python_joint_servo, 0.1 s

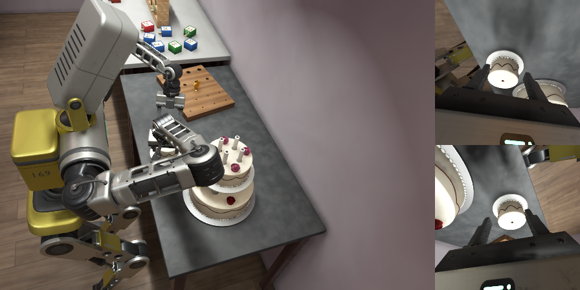R joints 112 10 -111 120 -91 49 38, 304 71 142, 9 31 -95, -96 29 0, 72. L joints 103 69 -113 119 -74 69 -64, 352 231 122, -10 -31 -95, 95 -30 0, 72. Torso joints 342. Base. Camera 139 -684 1062, 30 60 -74, 95 -29 14
right.servo_j([1.949, 0.166, -1.942, 2.093, -1.592, 0.861, 0.660])
right.gripper.move(0.072)
left.servo_j([1.801, 1.213, -1.967, 2.077, -1.288, 1.213, -1.108])
left.gripper.move(0.072)
torso.move(0.342)
base.move(0.000, 0.000, 0.000)

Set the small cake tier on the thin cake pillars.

right.servo_j([1.925, 0.112, -1.981, 2.065, -1.655, 0.824, 0.724])
left.servo_j([1.800, 1.213, -1.967, 2.076, -1.287, 1.211, -1.110])
